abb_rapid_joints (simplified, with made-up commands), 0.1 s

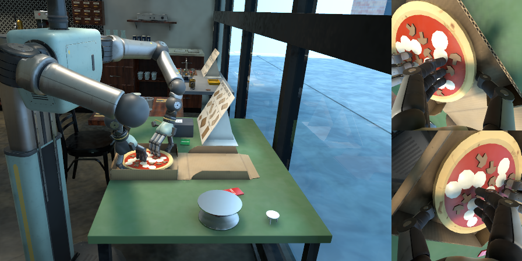R joints 74 1 -112 121 -65 -43 141, 270 104 837, 17 32 -93, 43 83 36, 74, tips 0 -48 144, 23 44 147, 0 44 147, -23 43 146. L joints 85 65 -117 119 -55 3 20, 344 246 836, -17 -33 -93, 45 81 -37, 54, tips 0 43 145, 23 -29 146, 0 -29 146, -23 -29 146. Torso joints 775. Base. Camera 748 -1012 1459, -17 92 -36, 98 20 4
T_ROB_R: MoveAbsJ [74.1,0.7,-111.7,121.2,-65.5,-42.7,140.9], v10, fine, tool0;
T_ROB_R: g_MoveTo 74.0;
T_ROB_R: Set_thumb [0.0,-48.1,144.4];
T_ROB_R: Set_index [23.0,43.6,146.6];
T_ROB_R: Set_middle [0.0,43.6,146.6];
T_ROB_R: Set_ring [-23.0,43.3,146.4];
T_ROB_L: MoveAbsJ [84.8,65.4,-116.9,119.3,-54.6,3.3,20.4], v10, fine, tool0;
T_ROB_L: g_MoveTo 54.4;
T_ROB_L: Set_thumb [0.0,43.3,144.7];
T_ROB_L: Set_index [23.0,-29.0,146.4];
T_ROB_L: Set_middle [0.0,-28.8,146.0];
T_ROB_L: Set_ring [-23.0,-28.5,145.6];
Set_torso [774.7];
Set_base [0.0,0.0,0.0];

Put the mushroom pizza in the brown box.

T_ROB_R: MoveAbsJ [74.5,-1.0,-110.6,118.9,-68.2,-38.5,142.4], v100, fine, tool0;
T_ROB_R: g_MoveTo 74.5;
T_ROB_R: Set_thumb [0.0,-48.0,144.6];
T_ROB_R: Set_index [23.0,43.9,146.4];
T_ROB_R: Set_middle [0.0,43.6,146.4];
T_ROB_R: Set_ring [-23.0,43.5,146.6];
T_ROB_L: MoveAbsJ [84.9,64.3,-117.1,121.5,-55.7,-1.9,23.2], v100, fine, tool0;
T_ROB_L: g_MoveTo 77.4;
T_ROB_L: Set_thumb [0.0,49.4,144.7];
T_ROB_L: Set_index [23.0,-48.4,146.0];
T_ROB_L: Set_middle [0.0,-48.7,146.5];
T_ROB_L: Set_ring [-23.0,-48.4,146.1];
Set_base [0.0,-0.1,0.0];
